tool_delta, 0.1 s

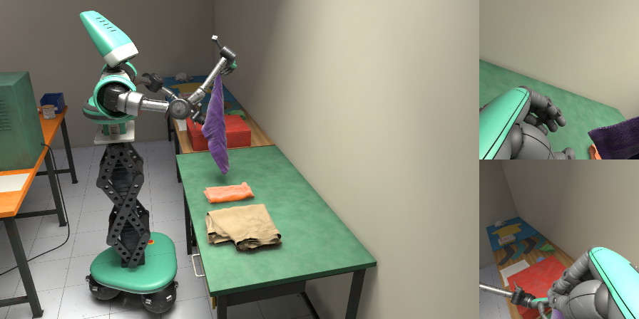R -101 405 1909, -55 66 51, 58 -14 80, 0, tips 14 42 124, 21 49 125, 2 48 126, -13 47 122, -28 49 110. L -122 831 2129, 24 28 -93, -97 0 -25, 30, tips 15 -25 124, 21 -69 125, 4 -69 125, -13 -70 122, -27 -72 109. Base. Camera 1841, 0 43 90, 100 -1 0

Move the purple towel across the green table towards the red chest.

R500500500500500500501t506536480i498480491m503489493r500500500l500500500 L486493503500499500501t500500500i500499500m500500500r500500500l500500500 B500500500
